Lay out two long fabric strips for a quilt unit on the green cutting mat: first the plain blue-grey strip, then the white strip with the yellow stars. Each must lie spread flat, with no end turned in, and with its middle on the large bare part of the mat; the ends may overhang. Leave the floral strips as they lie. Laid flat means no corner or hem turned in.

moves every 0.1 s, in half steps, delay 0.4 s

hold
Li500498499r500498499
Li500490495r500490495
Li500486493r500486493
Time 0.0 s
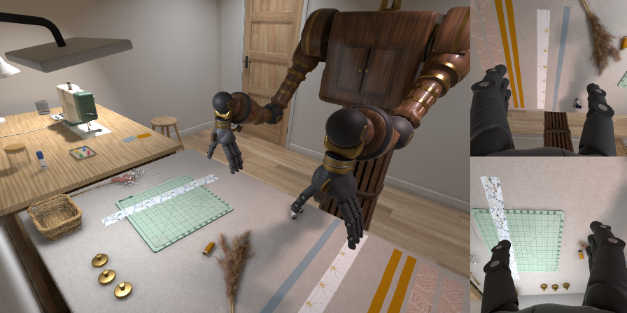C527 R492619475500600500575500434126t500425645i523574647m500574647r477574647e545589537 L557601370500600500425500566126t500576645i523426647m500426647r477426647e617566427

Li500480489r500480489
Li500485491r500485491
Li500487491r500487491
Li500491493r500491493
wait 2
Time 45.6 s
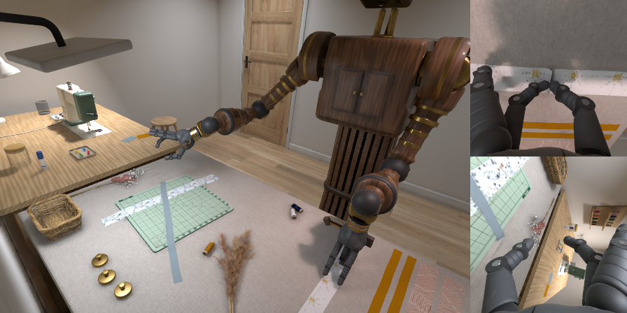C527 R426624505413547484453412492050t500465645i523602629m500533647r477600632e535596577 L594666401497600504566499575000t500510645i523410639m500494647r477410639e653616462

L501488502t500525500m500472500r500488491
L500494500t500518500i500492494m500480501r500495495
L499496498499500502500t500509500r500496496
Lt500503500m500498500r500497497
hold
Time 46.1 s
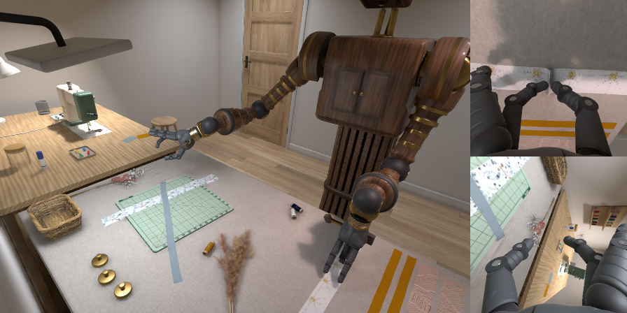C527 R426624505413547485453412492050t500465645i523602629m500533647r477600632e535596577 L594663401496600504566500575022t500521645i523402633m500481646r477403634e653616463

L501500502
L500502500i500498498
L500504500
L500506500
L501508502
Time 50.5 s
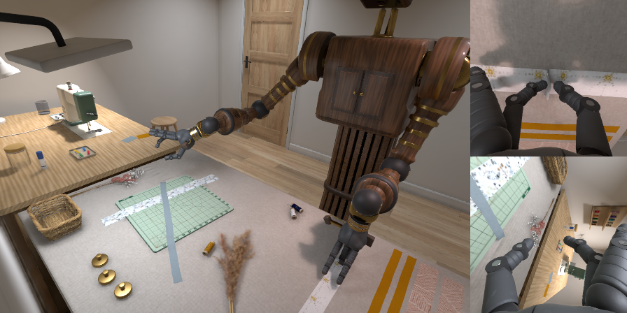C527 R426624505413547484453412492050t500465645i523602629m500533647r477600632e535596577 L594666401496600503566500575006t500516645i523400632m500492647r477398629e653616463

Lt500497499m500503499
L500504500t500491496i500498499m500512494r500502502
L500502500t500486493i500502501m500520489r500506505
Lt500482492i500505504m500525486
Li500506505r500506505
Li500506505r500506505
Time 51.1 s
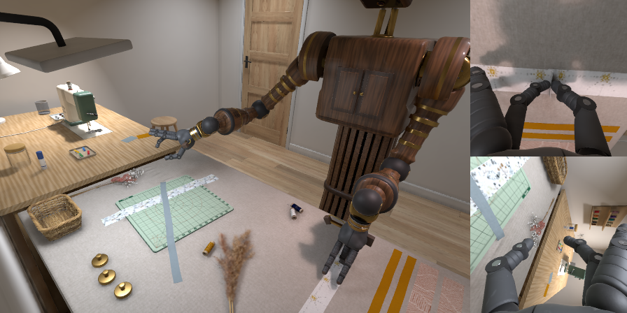C527 R426624505413547484453412492050t500465645i523602629m500533647r477600632e535596577 L594666401495600503566501575000t500513646i523400631m500496648r477398629e653616463

Li500507505r500507505
Li500507505r500507505
Lr500507504
Li500504503r500507504
Li500502501r500506503
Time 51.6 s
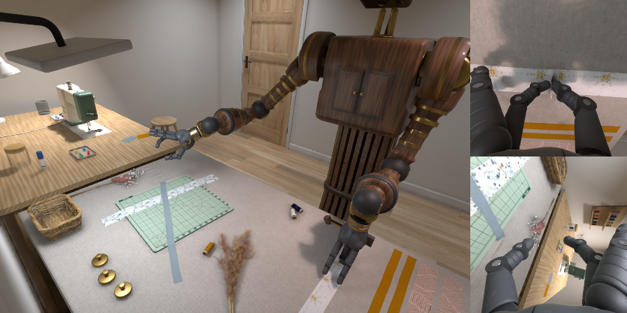C527 R426624505413547484453412492050t500465645i523602629m500533647r477600632e535596577 L594666401495600503566501575000t500513646i523407637m500496647r477407637e653616463

Li500499500r500506503
Lr500505503
Lr500505502
Li500500499
Li500503501
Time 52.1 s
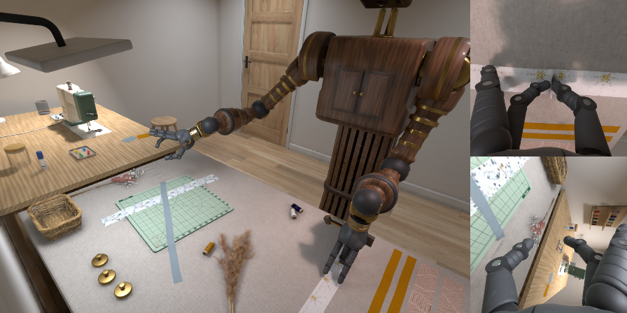C527 R426624505413547484453412492050t500465645i523602629m500533647r477600632e535596577 L594666401495600503566501575000t500513646i523414642m500496647r477417643e653616463

R510498491497498497500 L497488497499506504500i500504502r500501500
R521496478492496494500 L492472494498512509500i500506503
R529494469489496491500 L488454493497518513500i500506503
R536492465487494489500 L483444492497524518500i500505502
R539490460484492488500 L477438492495530520500i500504502
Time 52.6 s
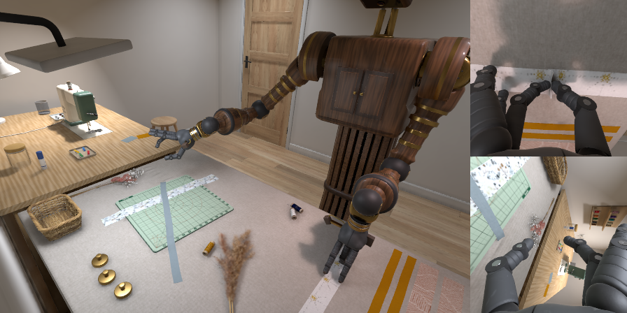C527 R427625504414548484452412493050t500465645i523602629m500533647r477600632e535596577 L594665401494600503568502574000t500513646i523415641m500496647r477422645e654616463

R542492457483490484500 L475434492493534521500
R545492454483490482500 L468434490491538521500
R547490454482488480500 L457434487490540524500
R549492451484488480500 L435430483488542530500
R549492451483488478500 L412426483487544535500
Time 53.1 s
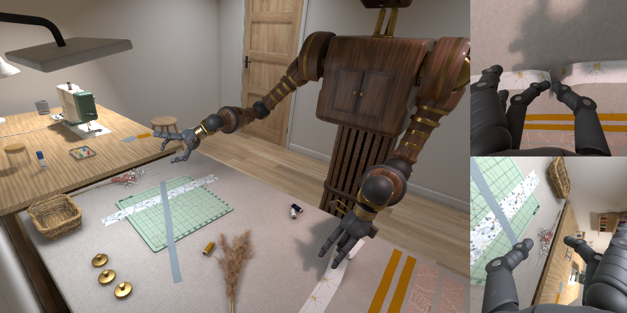C527 R437623494421554472443418501050t500465645i523602629m500533647r477600632e536597577 L588650399479598502582517555000t500513646i523422645m500496647r477423645e654616460

R548492449481488478500 L386422484487542541500
R547494452481488478500 L365418486488540545500
R547496452483486478500 L362418489490536546500
R545496454485486477500 L366420490490532544500
R546498456485488477500 L378426493493528541500
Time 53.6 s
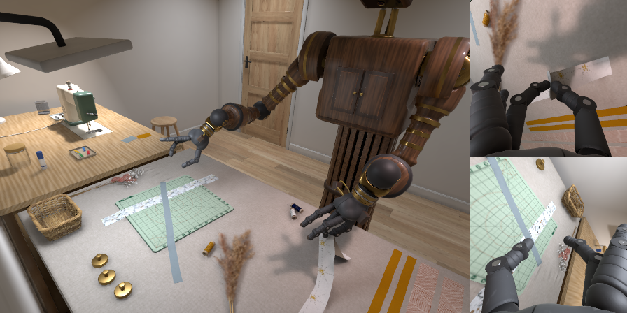C527 R450621480436562454428431507050t500465645i523602629m500533647r477600632e537598576 L566630395452587505587547516000t500513646i523422645m500496647r477423645e645613452

R544500457483488478500 L393434497496524537500
R542502457483488478500 L413442500498518532500
R540504458485488477500 L431448499500516529500
R542508457486488479500 L453456496502514522500
R542508457486488481500 L472462495503512518500
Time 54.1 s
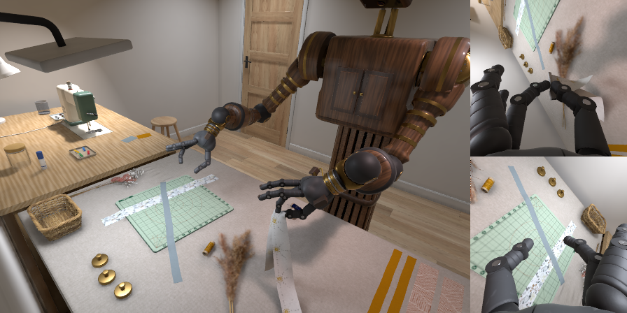C527 R463620466456565438415448507050t500465645i523602629m500533647r477600632e537600571 L531608393425564518563577488000t500513646i523422645m500496647r477423645e629602441

R542508457486488481500 L485466498504512515500
R543510459486488481500 L491468498505510511500
R543512459486490481500 L496468499507508509500
R542512457487490483500 L498468501507508509500
R541510455487490485500 L500466500506508507500
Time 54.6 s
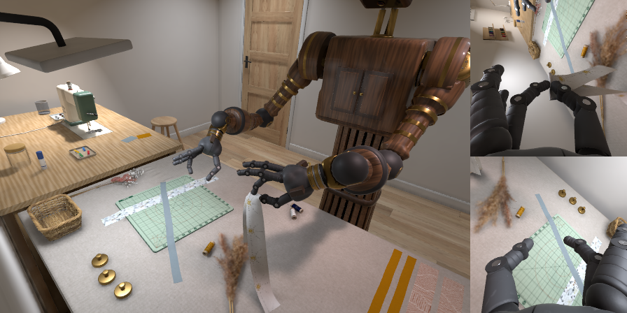C527 R475622454476562425406467503050t500465645i523602629m500533647r477600632e540604564 L519596393417548530544588482000t500512646i523422645m500496647r477423645e624596433

R543512455490490486500 L500462500506506507500
R543512455490492486500 L500456500504506507500
R543510455488492487500 L500448500504504505500
R547510452488492487500 L500440500502504506500
R552512448488494487500 L500436500500504506500
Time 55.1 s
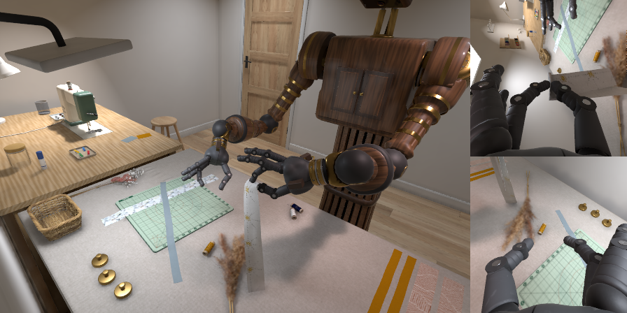C527 R487626441493555417402482497050t500465645i523602629m500533647r477600632e546609554 L518587393417540539537592485000t500512646i523422645m500496648r477423645e623592428

R553510446488494487500 L502436499500502506500
R551508446490494486500 L502438499500502506500
R545508454492496488500 L502448501500502506500
R538506464493496491500 L501458502
R523504479 L501476502499500502500
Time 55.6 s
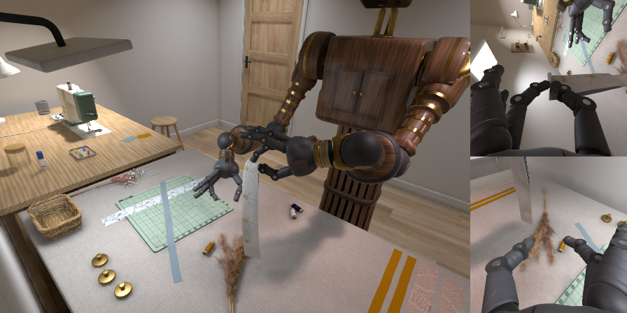C527 R500629427505546411401494492050t500465645i523602629m500533647r477600632e555613542 L518570393416535542531594485000t500512646i523422645m500496648r477423645e621587424

hold
hold
hold
R501500502499500498500
L500498500
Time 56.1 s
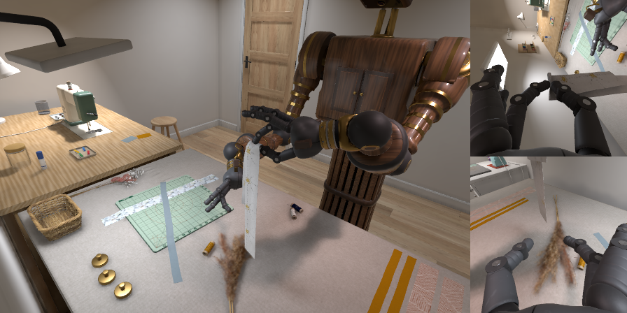C527 R508630419510541409401500489050t500465645i523602629m500533647r477600632e560614535 L518561393415532542528595484000t500512646i523422645m500496648r477423645e619585422

R500500500500500500500
R500498500
hold
hold
hold
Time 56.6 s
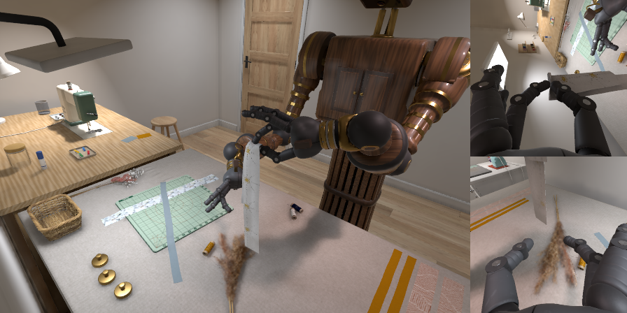C527 R508630419510541409401500489050t500465645i523602629m500533647r477600632e560614535 L518561393415532542528595484000t500512646i523422645m500495648r477423645e619585422

hold
hold
hold
hold
hold
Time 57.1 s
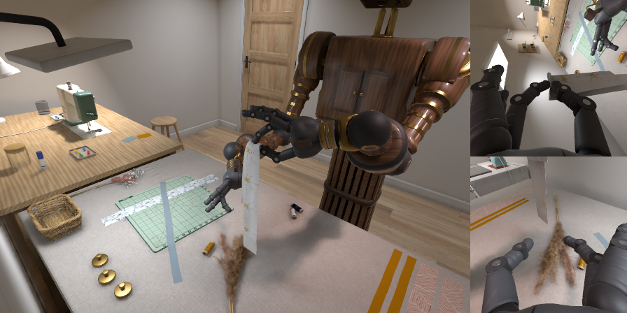C527 R508630419510541409401500489050t500465645i523602629m500533647r477600632e560614535 L518561393415532542528595484000t500512646i523422645m500495648r477423645e619585422

hold
hold
hold
hold
hold
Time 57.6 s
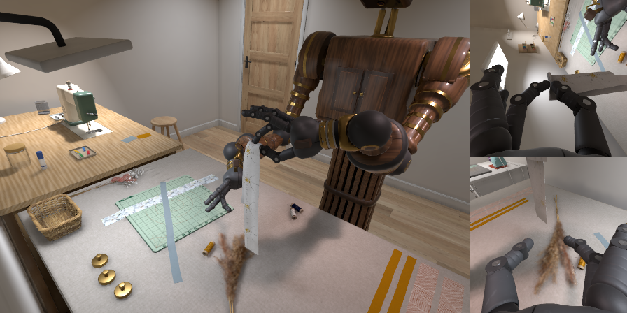C527 R508630419510541409401500489050t500465645i523602629m500533647r477600632e560614535 L518561393415532542528595484000t500512646i523422645m500495648r477423645e619585422

hold
hold
hold
hold
hold
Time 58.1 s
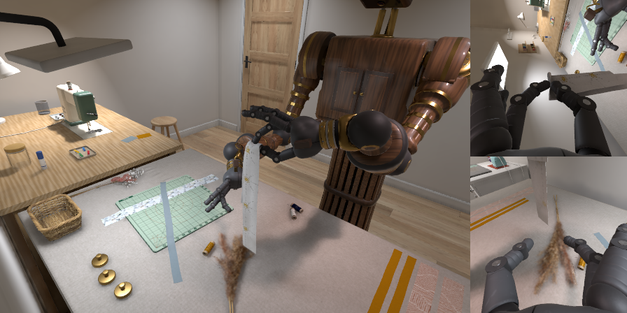C527 R508630419510541409401500489050t500465645i523602629m500533647r477600632e560614535 L518561393415532542528595484000t500512646i523422645m500495648r477423645e619585422

hold
hold
hold
hold
hold
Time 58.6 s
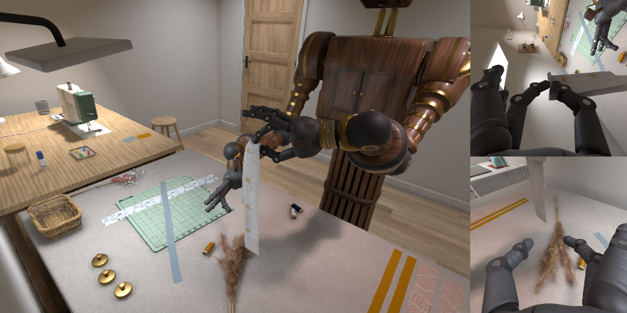C527 R508630419510541409401500489050t500465645i523602629m500533647r477600632e560614535 L518561393415532542528595484000t500512646i523422645m500495648r477423645e619585422

hold
hold
hold
hold
hold
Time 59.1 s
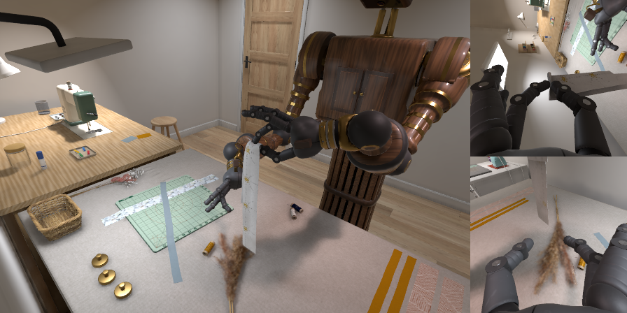C527 R508630419510541409401500489050t500465645i523602629m500533647r477600632e560614535 L518561393415532542528595484000t500512646i523422645m500495648r477423645e619585422

hold
hold
hold
hold
hold
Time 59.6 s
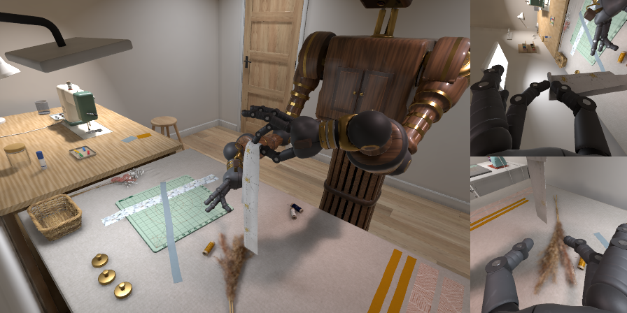C527 R508630419510541409401500489050t500465645i523602629m500533647r477600632e560614535 L518561393415532542528595484000t500512646i523422645m500495648r477423645e619585422

hold
hold
hold
hold
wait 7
R501504487502492501500t500504500m500496500r500503497
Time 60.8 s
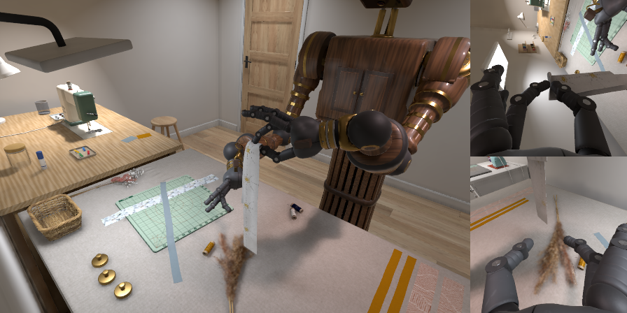C527 R508630419510541409401500489050t500465645i523602629m500533647r477600632e560614535 L518561393415532542528595484000t500512646i523422645m500495648r477423645e619585422

R501510473505484503500t500504499m500495499r500502498
R499512461505480503500t500503500m500497500r500503497
R498516457507478502500t500504499m500495499r500503498
R500516454507476504500t500508499i500497502m500489498r500501499
R502514456505476503500t500501500i500500499m500501500r500503497
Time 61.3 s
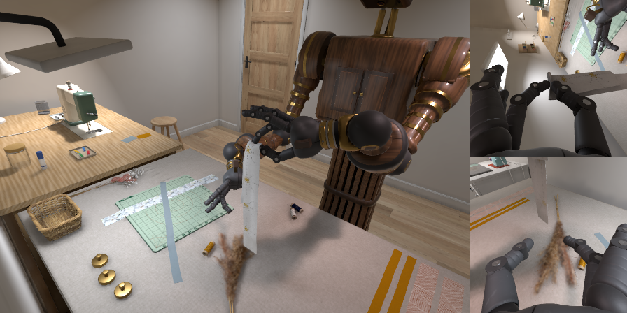C527 R508631417514542410401500485047t500466645i523602629m500531647r477600632e558613531 L518561393415532542528595484000t500512646i523422645m500495648r477423645e619585422

R505510459505480503500i500501499m500504501
R508508460504482501500
R513506463502484499500 Lt500483492
R515504465502488499500
R516502468502492499500t500499500
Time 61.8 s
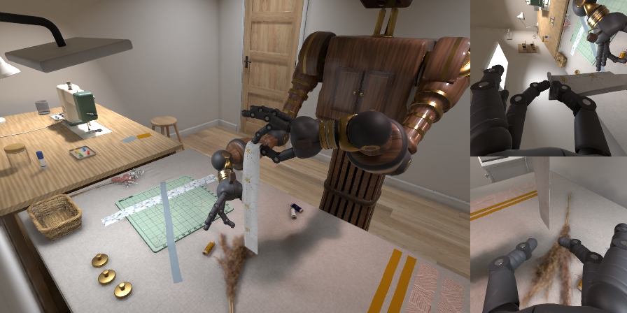C527 R509635405531547417407499464036t500472644i523601631m500525646r477601630e549605514 L518561393415532542528595484000t500512646i523422645m500495648r477423645e619585422

R515502471500496500500
R516502475498498499500
R511500480
R506498490
hold
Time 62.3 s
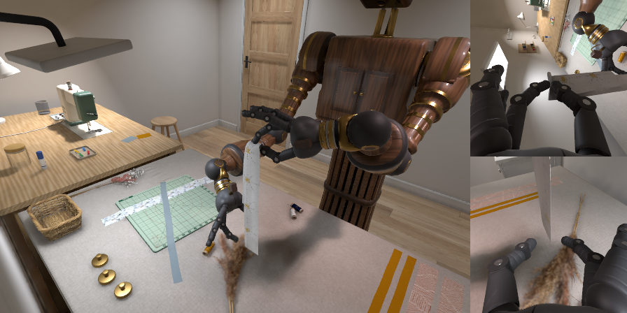C527 R512637395541548422412500453042t500470645i523603629m500529647r477603629e546598503 L518561393415532542528595484000t500512646i523422645m500495648r477423645e619585422

hold
hold
hold
hold
R500500500
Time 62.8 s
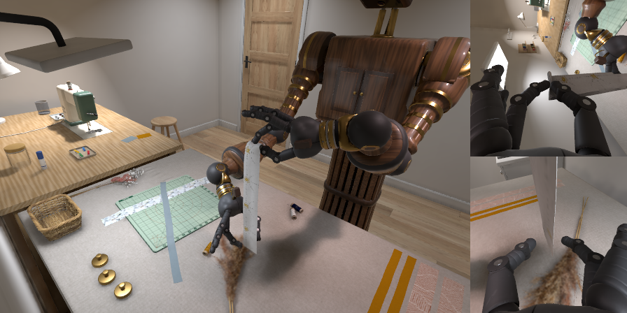C527 R514637392542547422412500453042t500470645i523603629m500529647r477603629e546596501 L518561393415532542528595484000t500512646i523422645m500495648r477423645e619585422

hold
hold
hold
hold
Lm500526485
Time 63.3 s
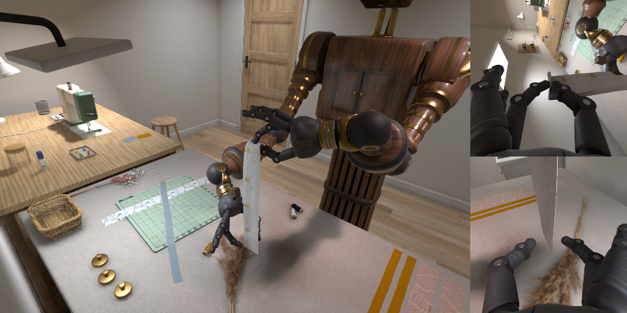C527 R514637392542547422412500453042t500470645i523603629m500529647r477603629e546596501 L518561393415532542528595484000t500512646i523422645m500495648r477423645e619585422

hold
hold
hold
hold
hold
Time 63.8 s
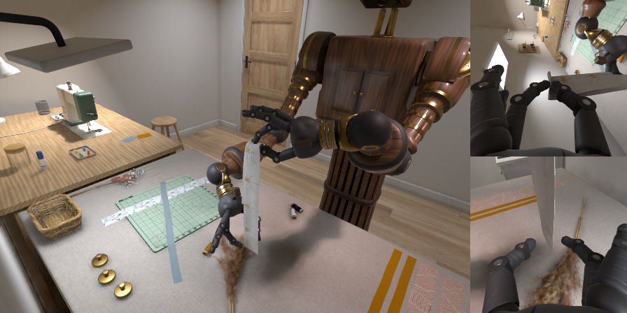C527 R514637392542547422412500453042t500470645i523603629m500529647r477603629e546596501 L518561393415532542528595484000t500512646i523422645m500495648r477423645e619585422

hold
hold
hold
hold
hold
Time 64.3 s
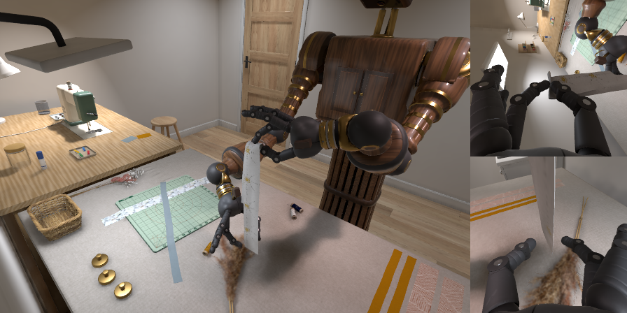C527 R514637392542547422412500453042t500470645i523603629m500529647r477603629e546596501 L518561393415532542528595484000t500512646i523422645m500495648r477423645e619585422

R503498497t500502500m500497500
R505498496t500505500m500495500
R505500495m500495500
R505500495t500505500m500495500
R505498496t500504500m500495500
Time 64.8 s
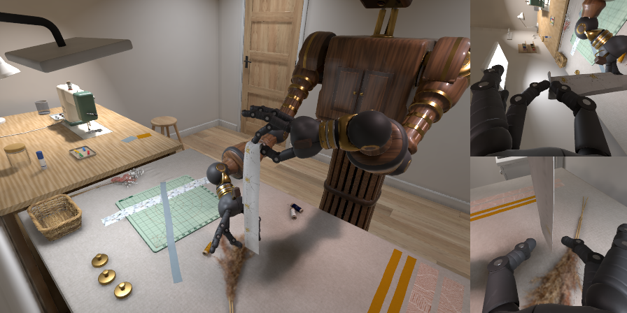C527 R514637391542547422412500453041t500470645i523603629m500529647r477603629e546596500 L518561393415532542528595484000t500512646i523422645m500495648r477423645e619585422

R503498497t500504500m500495500
Rt500504500m500495500
Rt500504500m500495500
Rt500504500m500495500
Rt500504500m500495500
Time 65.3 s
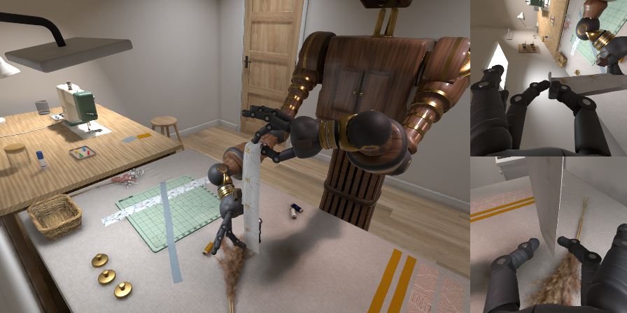C527 R516637390542547422412500453027t500476645i523603629m500521647r477603629e547596500 L518561393415532542528595484000t500512645i523422645m500495648r477423645e619585422

Rt500504500m500495500
Rt500504500m500495500
Rt500504500m500495500
Rt500504500m500494500
Rt500504501m500494500
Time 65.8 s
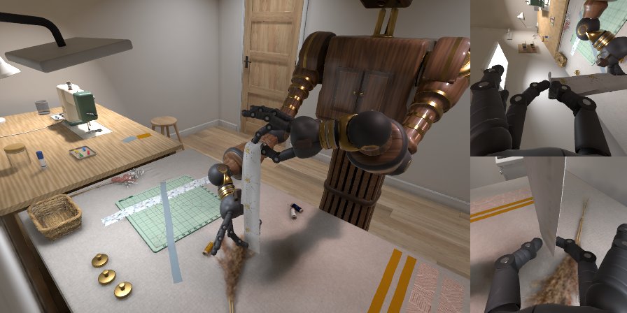C527 R516637390542547422412500453015t500482645i523603629m500514647r477603629e547596499 L518561393415532542528595484000t500512645i523422645m500495648r477423645e619585422

Rt500504500m500495499
Rt500505500m500496500
Rt500505500m500495500
Rt500505500m500495500
Rt500506499
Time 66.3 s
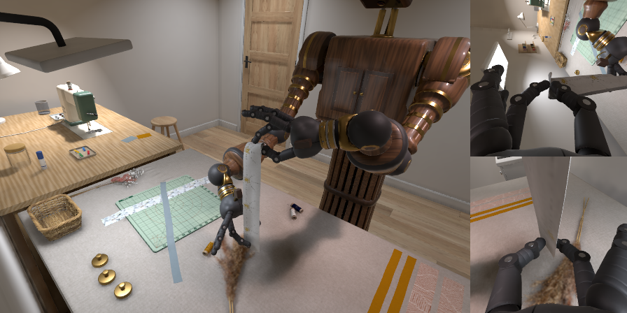C527 R516637390542547422412500453002t500487645i523603629m500506647r477603629e547596499 L518561393415532542528595484000t500512645i523422645m500495648r477423645e619585422

Rt500505498m500492497
Rt500509496i500496503m500485493r500496504
Rt500513494i500494505m500479489r500494505
Rt500514494i500494505r500494505
Ri500494505r500494505
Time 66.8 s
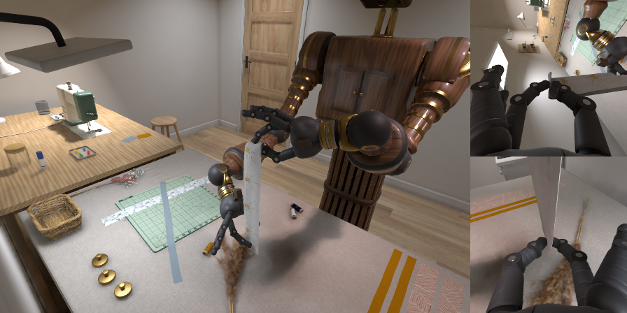C527 R516637390542547422412500453000t500489646i523603629m500506649r477603629e547596499 L518561393415532542528595484000t500512645i523422645m500495648r477423645e619585422

Ri500494505r500494505
Ri500493505r500493505
Ri500493504r500494504
Ri500495503
Ri500494503r500495503
